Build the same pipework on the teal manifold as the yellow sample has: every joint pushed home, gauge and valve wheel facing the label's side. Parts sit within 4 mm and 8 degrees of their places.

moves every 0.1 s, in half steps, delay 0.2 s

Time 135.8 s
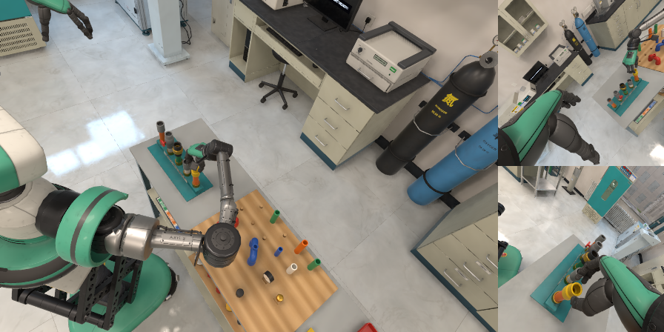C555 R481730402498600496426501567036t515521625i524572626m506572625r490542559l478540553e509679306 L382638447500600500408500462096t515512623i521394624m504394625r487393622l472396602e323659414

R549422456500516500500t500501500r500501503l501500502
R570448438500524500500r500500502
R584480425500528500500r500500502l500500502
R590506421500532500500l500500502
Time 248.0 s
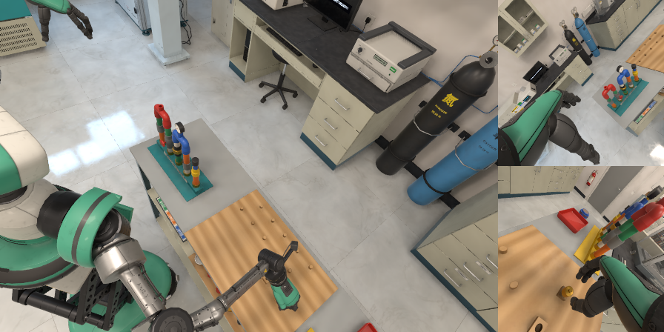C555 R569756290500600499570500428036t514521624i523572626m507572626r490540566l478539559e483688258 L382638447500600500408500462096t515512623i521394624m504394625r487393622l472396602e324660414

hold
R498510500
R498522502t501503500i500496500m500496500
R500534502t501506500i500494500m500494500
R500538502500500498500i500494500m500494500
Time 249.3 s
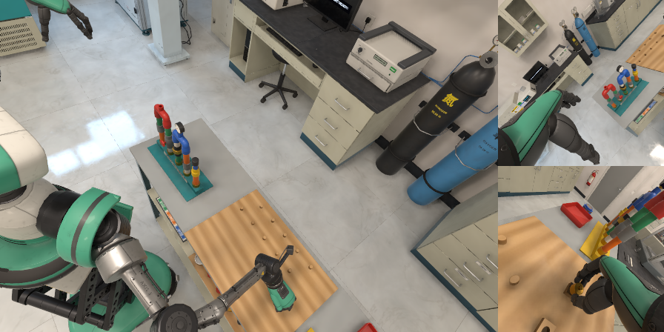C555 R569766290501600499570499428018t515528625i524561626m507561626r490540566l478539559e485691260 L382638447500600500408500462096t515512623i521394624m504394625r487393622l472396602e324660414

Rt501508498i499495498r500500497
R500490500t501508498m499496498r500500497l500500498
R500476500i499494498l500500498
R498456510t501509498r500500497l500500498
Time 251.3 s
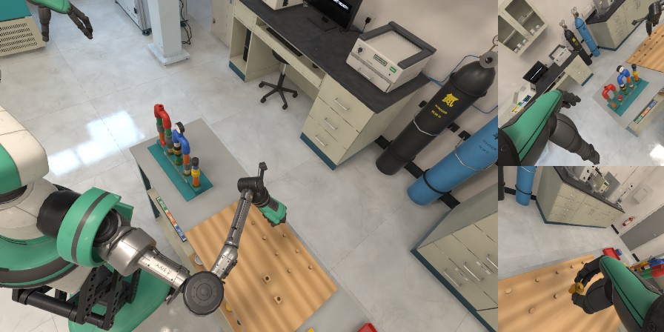C555 R553728356500600499597499478017t515530624i524562625m506561625r490542556l478542551e502683282 L383638447500600500408500462096t515512623i521394624m504394625r487393622l472396602e324659414

R445456598502464500500
R443458596502464500500
R439458592502464502500
R435458590500462502500
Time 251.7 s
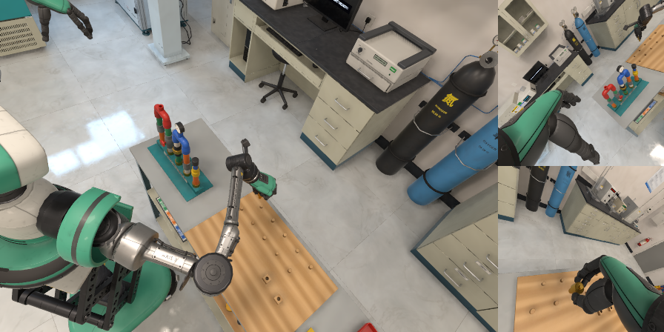C555 R542720377501600499600499502017t515530624i524562625m506561625r490542556l478542551e506680293 L382638447500600500408500462096t515512623i521394624m504394625r487393622l472396602e324660414

R431456588500462500500
R429458586500462500500
R425458584502462500500
R422458580502462500500e502474560 Le502500500
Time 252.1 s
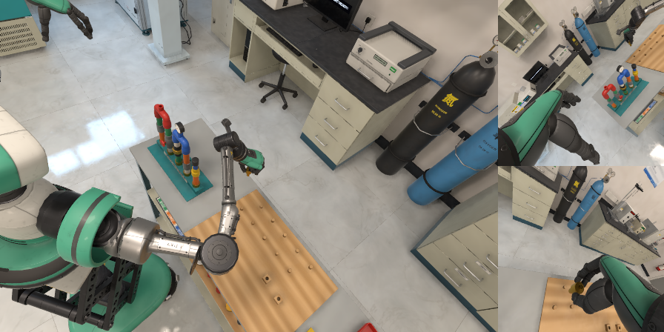C555 R529712395501600499596500528017t515530624i524562625m506561625r490542556l478542551e509676305 L382638447500600500408500462096t515512623i521394624m504394625r487393622l472396602e324659414

R418458579502464500500e498468562
R416458575500464500500
R412462571500464502500
R410462569500466502500
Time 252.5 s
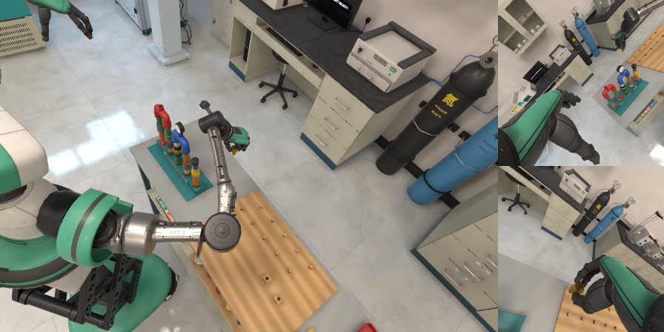C555 R513703412501600500585500552017t515530624i524562625m506561625r490542556l478542551e509671318 L383638447500600500408500462096t515512623i521394624m504394625r487393622l472396602e324660414

R406462567502466500500
R404464565502466500500t500512497m500496499r500501499
R402466561500468500500e478472563
R402466557500470502500e472468565
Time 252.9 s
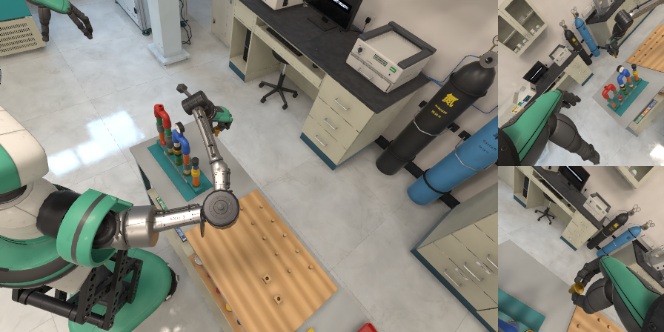C555 R492695427500600500568500574017t515530624i524562625m506561625r490542556l478542551e506666331 L382638447500600500408500462096t515512623i521394624m504394625r487393622l472396602e324660414

R400468555500470500500
R396472551502472500500
R393474549502472500500
R395482545500474502500
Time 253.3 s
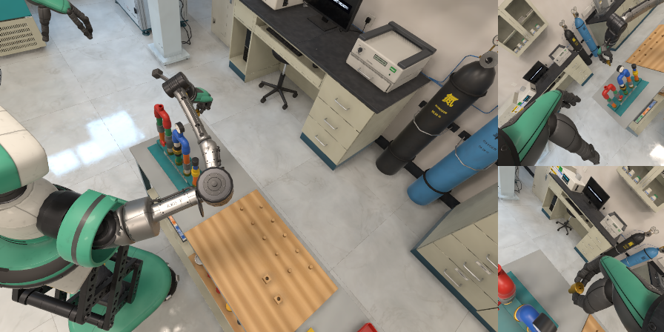C555 R474690438500600499553501585017t514530624i524562625m506562626r490543556l478542551e500661345 L382638447500600500408500462096t515512623i521394624m504394625r487393622l472396602e324660414

R397490541500476502500e458482555
R407500535500480500500
R423506528502486500500
R445514518502490500500
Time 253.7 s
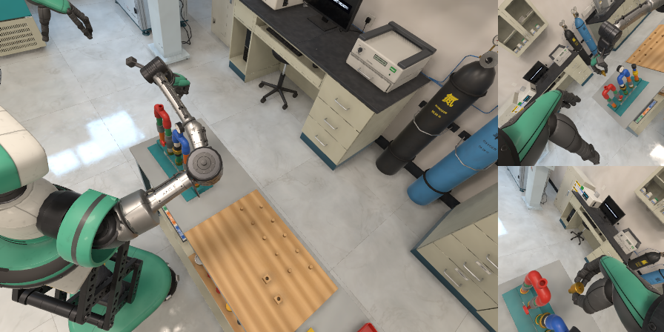C555 R453687447500600499537501593017t514530624i524562625m506562626r490543556l478542551e491657357 L382638447500600500408500462096t515512623i521394624m504394625r487393622l472396602e324660414

R470520509
R490518502
R498510500500498502500
Rt502511497m500495498
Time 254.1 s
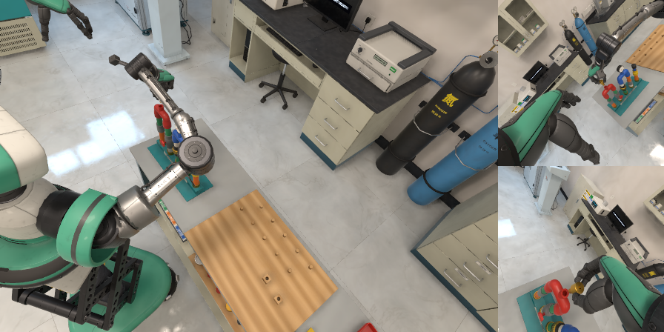C555 R443690450501600499531500595017t514530624i524562625m506562626r490543556l478542551e488658361 L382638447500600500408500462096t515512623i521394624m504394625r487393622l472396602e324660414

hold
hold
R498502498
R498504496
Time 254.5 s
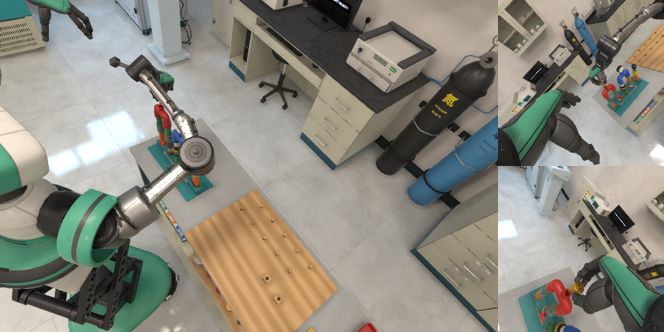C555 R443691450500600499531501595017t515530624i524562625m506562625r490543556l478542551e488659361 L382638447500600500408500462096t515512623i521394624m504394625r487393622l472396602e324660414

R498506496500502498500
R498506496
R496508496500500498500
R498510498
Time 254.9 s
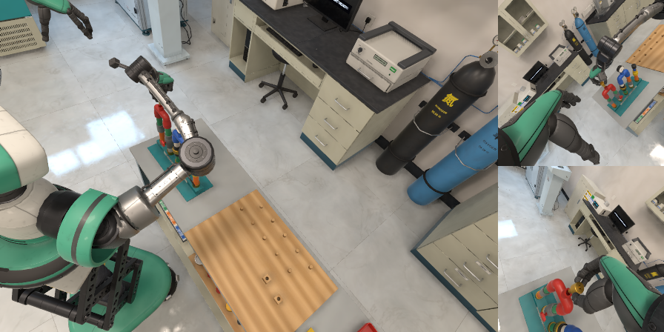C555 R442692450500600499531500595017t515530624i524562625m506562625r490543556l478542551e488659361 L382638447500600500408500462096t515512623i521394624m504394625r487393622l472396602e324660414

R500510498
R500510500
R500512500
R500512500
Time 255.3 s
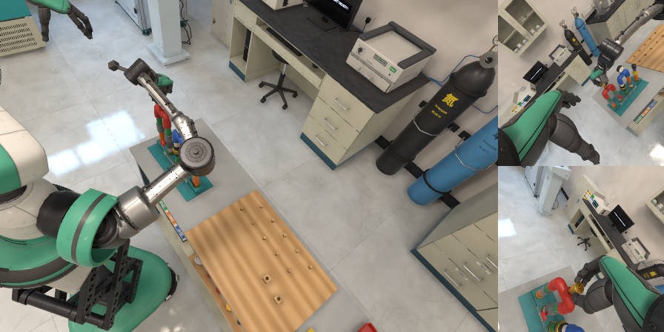C555 R442694449501600499531500595017t515530624i524562625m506562625r490543556l478542551e489660361 L382638447500600500408500462096t515512623i521394624m504394625r487393622l472396602e324660414

R500512498
R500510498
R500510500
R500510500
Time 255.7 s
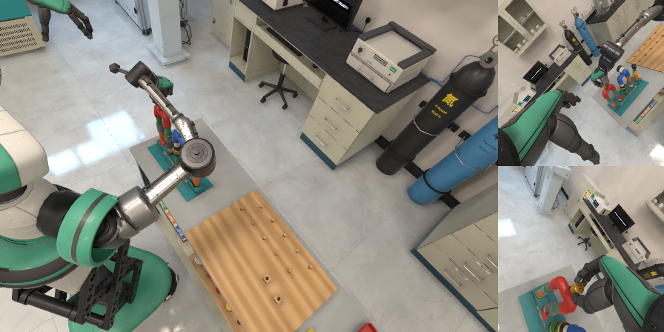C555 R442696449501600499531500595017t515530624i524562625m506562625r490543556l478542551e489661361 L382638447500600500408500462096t515512623i521394624m504394625r487393622l472396602e324660414

R500508500
R500506500
hold
hold
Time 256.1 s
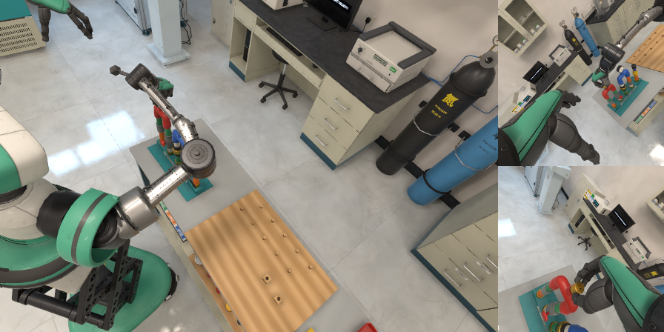C555 R442698449501600500531500595017t515530624i524562625m506562625r490543556l478542551e489662361 L382638447500600500408500462096t515512623i521394624m504394625r487393622l472396602e324660414

R500500500
hold
Rt503511497i499492498
hold
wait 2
